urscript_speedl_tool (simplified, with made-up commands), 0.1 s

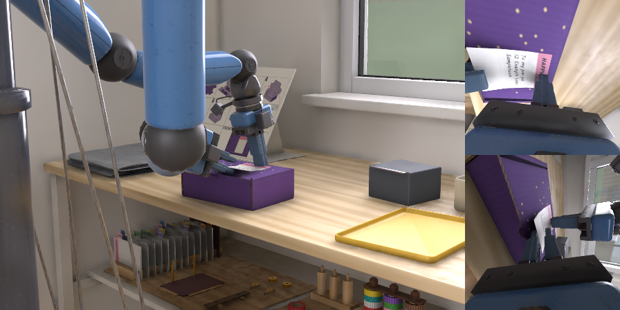R -16 306 1537, 61 42 67, 28 -91 31, 14. L 60 311 1605, 19 98 4, 66 -16 73, 0. Base. Camera 1166, 0 18 98, 100 1 0

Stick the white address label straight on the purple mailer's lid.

right: speedl(in_tool([0.003, 0.005, -0.069, 0.00, 0.00, 0.00]), a=5)
right: rq_move(216)
left: speedl(in_tool([0.000, 0.000, 0.000, 0.00, 0.00, 0.00]), a=5)
left: rq_move(254)
set_base([0.000, 0.000, 0.00])
